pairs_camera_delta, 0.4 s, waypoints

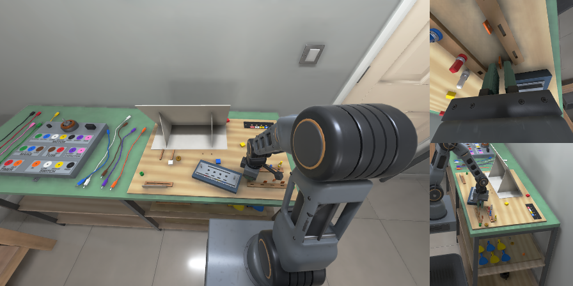R 152 138 691, 0 64 77, -39 70 -59, 14. Base. Head 2 50. Camera 661, 0 -64 -77

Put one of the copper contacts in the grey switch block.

position x=+0 y=+5 z=+5 rotation rx=-0.1 ry=+0.2 rz=+0.2 | base forward=+0 left=+0 turn_left=+0.0
